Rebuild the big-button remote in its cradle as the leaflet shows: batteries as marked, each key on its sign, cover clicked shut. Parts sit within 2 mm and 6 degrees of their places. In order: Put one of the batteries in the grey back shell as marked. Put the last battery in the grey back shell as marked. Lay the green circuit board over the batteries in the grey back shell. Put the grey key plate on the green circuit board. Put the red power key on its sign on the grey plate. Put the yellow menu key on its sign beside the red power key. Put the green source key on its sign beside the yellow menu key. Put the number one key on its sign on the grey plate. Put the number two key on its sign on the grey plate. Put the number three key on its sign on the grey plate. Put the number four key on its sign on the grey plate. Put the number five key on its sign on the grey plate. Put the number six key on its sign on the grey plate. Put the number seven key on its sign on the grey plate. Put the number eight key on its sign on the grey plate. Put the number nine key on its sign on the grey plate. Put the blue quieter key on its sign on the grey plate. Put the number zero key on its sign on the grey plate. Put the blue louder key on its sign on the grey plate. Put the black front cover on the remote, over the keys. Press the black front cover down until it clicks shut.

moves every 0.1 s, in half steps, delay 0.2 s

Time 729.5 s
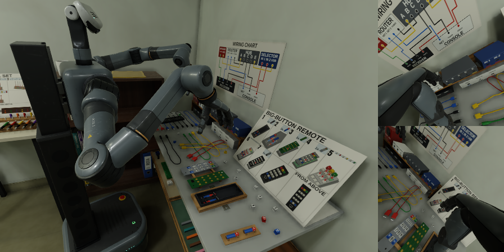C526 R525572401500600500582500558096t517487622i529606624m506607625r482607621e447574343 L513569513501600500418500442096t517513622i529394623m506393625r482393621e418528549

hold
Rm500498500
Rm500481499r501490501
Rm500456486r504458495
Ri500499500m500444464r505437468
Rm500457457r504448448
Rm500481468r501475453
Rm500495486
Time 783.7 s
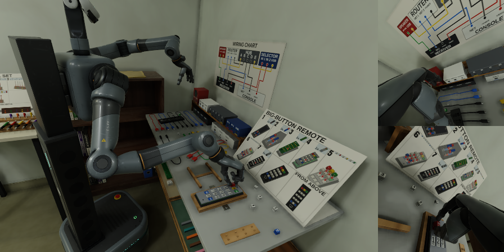C526 R550625386515597480599485503004t516532623i525561625m506544572r487540564e434595369 L497560538501600500431500427096t517513622i529394623m506393625r482393621e396518554

Ri500501500m500500501r500500501
Rt500501500m500500502r500500502
hold
Rm500500502
Rr500500501
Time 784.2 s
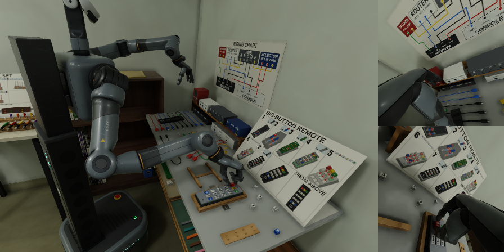C526 R549625386515597480599485503005t516531623i525561625m506544573r487540565e434595369 L497560538501600500431500427096t517513622i529394623m506393625r482393621e396518554

hold
R500502500t501502500i500496499
Rt500504500i499494499
Rt500504500i499494500
Rt501500500i500501500
Rt501501499i500499499m500500499r500500499
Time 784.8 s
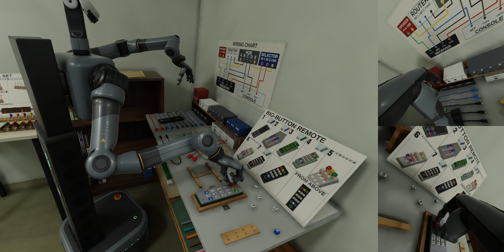C526 R550625386515597480599485503001t516533624i524558625m506544575r487540566e434595369 L497560538501600500431500427096t517513622i529394623m506393625r482393621e396518554

R497502500m500500498
R494500502t501503499i500497499r500500498
Rm500500498
Rt500502500i500498500m500500499
Rt500501500i500499500m500500501r500500501
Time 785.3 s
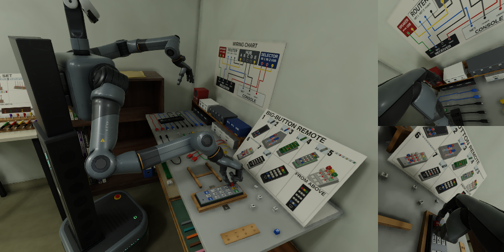C526 R549625386515597480599485503001t517533623i525558625m506544573r487540565e433595369 L497560538501600500431500427096t517513622i529394623m506393625r482393621e396518554

Rt500499500i500501500m500500501
Ri500501500
R499498498t500499500
hold
R500498500
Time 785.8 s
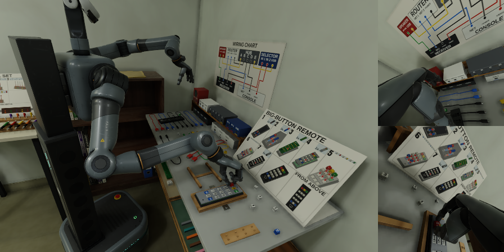C526 R549625386515597480599485503003t516532623i525560625m506544573r487540566e433595369 L497560538501600500431500427096t517513622i529394623m506393625r482393621e396518554

Ri500502500m500500501
Rr500500501
Rt500499500m500500501
Rm500500501
R500498500e501494494
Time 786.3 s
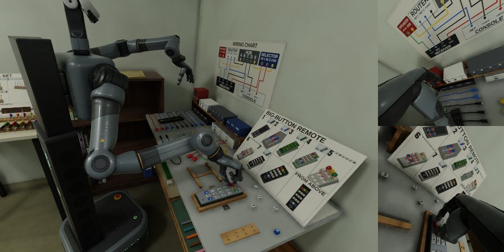C526 R549625386515597480599485503004t516532623i525561625m506544574r487540566e433595369 L497560538501600500431500427096t517513622i529394623m506393625r482393621e396518554

R500494500
R500486500
R498476501
R500472510
R504474533504506502500
R508478558507510502500t500499500i500501500
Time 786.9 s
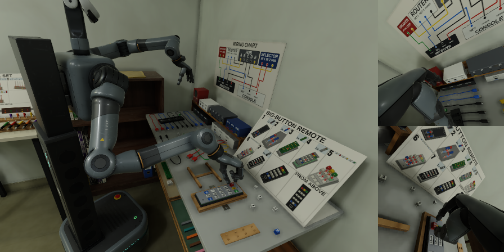C526 R549621386516597480599485503005t516531623i525562625m506544575r487540567e434593367 L497560538501600500431500427096t517513622i529394623m506393625r482393621e396518554

R510488579508512504500
R512496591508512504500t500498500i500502500
R513498595510512502500i500501500
R511498596510512502500i500501500e550520549
R511498596508512501500e549516551
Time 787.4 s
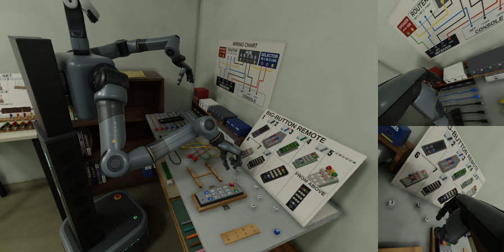C526 R551618406511598485599488493007t516530623i525563625m506544575r487540567e446600378 L497560538501600500431500427096t517513622i529394623m506393625r482393621e396518554

R511498594508514501500t501499500i500501500e546516558
R510498595510514502500
R511498596511512501500
R511498596510512500500
R509506588508512501500
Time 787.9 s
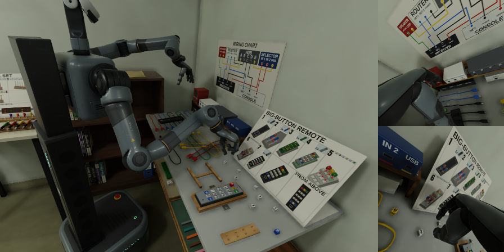C526 R554618433508599493597491479009t517529623i525564625m506544575r487540567e458604395 L497560538501600500431500427096t517513622i529394623m506393625r482393621e396518554

R508524573508510501500
R506538552507508499500
R503544526
R501536507
R499520498
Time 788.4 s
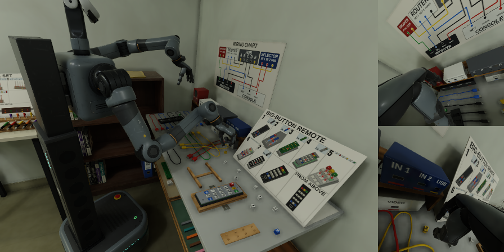C526 R556624453507600500595493469009t517528623i525564625m506544575r487540567e462605407 L497560538501600500431500427096t517513622i529394623m506393625r482393621e396518554

hold
hold
R500498500
R500504500i500499500
R501516502t500501500i500497499m500500499r500500499e502498496
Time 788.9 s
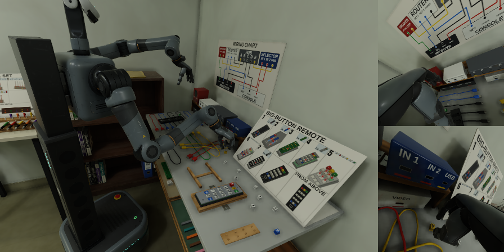C526 R556628453507600500595493470009t517528623i525564625m506544575r487540567e461606407 L497560538501600500431500427096t517513622i529394623m506393625r482393621e396518554

R503526503t499500500i500499500m500500501r500499500
R501524502t500501500i500498500m500500499r500500499
R498518501t500501500i500499500m500500499r500500499
Rt500500501i500499500m500501500r500500501
R500502500t500501500i500498500m500500501r500500501
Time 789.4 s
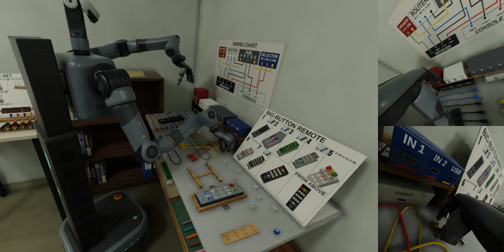C526 R557633453507600500595493470007t517529623i525562625m506544574r487540566e460606406 L497560538501600500431500427096t517513622i529394623m506393625r482393621e396518554

Rm500500499r500500499
Rt500504500i500497500m500500501r500500501
Rt500505500i500495500r500500501
Rm500500501r500500501
Rt500501500i500498500
Rt501502499i500498499m500500499r500500499
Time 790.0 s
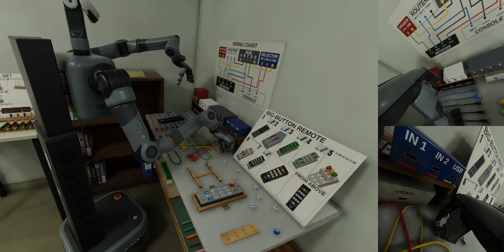C526 R557633454507600500595493470003t517532624i524558625m506544575r487540567e460606406 L497560538501600500431500427096t517513622i529394623m506393625r482393621e396518554

Rm500500498r500500498
hold
Rm500500498r500500498
hold
hold
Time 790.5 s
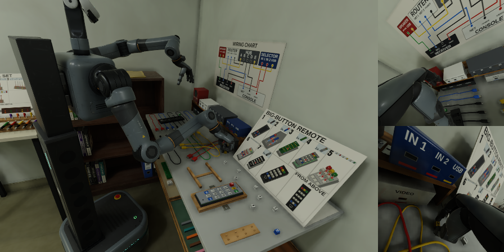C526 R557633454507600500595493470002t517532623i524558625m506544573r487540565e460606406 L497560538501600500431500427096t517513622i529394623m506393625r482393621e396518554

R500492500
R500482500
R499458498
R498436494500498500500
R497434471501494502500
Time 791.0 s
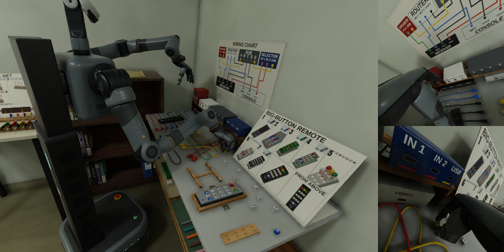C526 R557631453507600500595493470002t517532623i524558625m506544572r487540564e461606407 L497560538501600500431500427096t517513622i529394623m506393625r482393621e396518554

R496446444500488503500
R494468423498486501500
R495490411501486502500e472492433
R495500404500484503500
R493500405498484501500
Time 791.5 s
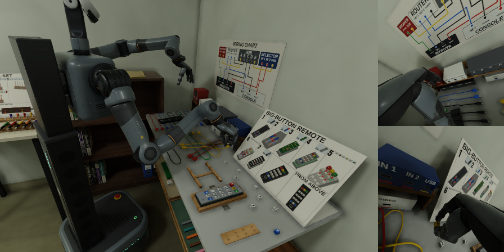C526 R556617440507600501597494478002t517532623i524558625m506544572r487540564e459604396 L497560538501600500431500427096t517513622i529394623m506393625r482393621e396518554

R494500407500486500500
R493502405501486502500
R493500405500486503500
R493500405498486501500
R494500407500486500500
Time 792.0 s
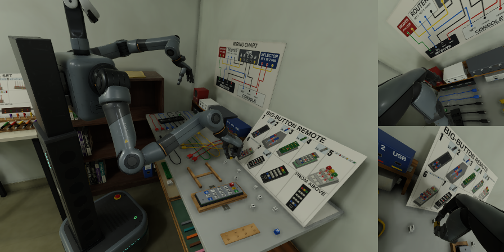C526 R554617414505600502600495493002t517532623i524558625m506544572r487540564e448600380 L497560538501600500431500427096t517513622i529394623m506393625r482393621e396518554

R494502407500486500500
R494504410500488500500t500502500
R495508417498490501500
R496522444
R498534468
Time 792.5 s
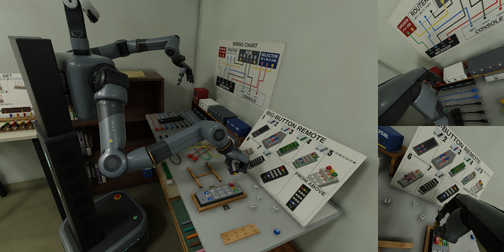C526 R552618388505600502600495505002t517532624i524558625m506544572r487540564e441594370 L497560538501600500431500427096t517513622i529394623m506393625r482393621e396518554

R498530488
R500522497500500500500
hold
R500504500
hold
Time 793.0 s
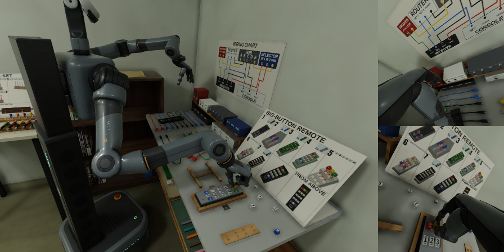C526 R552624382504600502600496507002t517532624i524558625m506544572r487540564e439595370 L497560538501600500431500427096t517513622i529394623m506393625r482393621e396518554

hold
R498502501
R498506501500500503500
R498506501
R500504500t500501499
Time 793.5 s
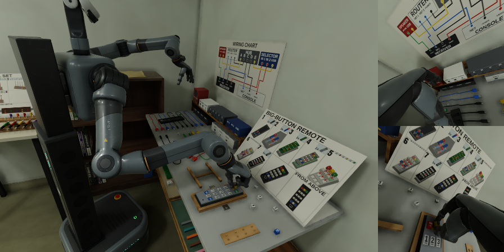C526 R552625382504600502600496507002t517532624i524558625m506544572r487540564e439595370 L497560538501600500431500427096t517513622i529394623m506393625r482393621e396518554

Rt500501500i500499500
Rt500499500i500501500
Rt500499500i500502500
Rt500498500i500503500
hold
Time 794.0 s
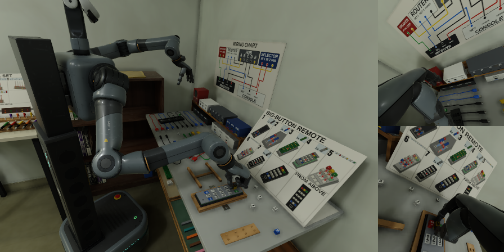C526 R552626382503600502600497507004t516531624i525558625m506544572r487540564e439595370 L497560538501600500431500427096t517513622i529394623m506393625r482393621e396518554

hold
R497498500t500499500
R496496498
R496498498t500501500i500501500m500500501r500500501
Rm500500502r500500502
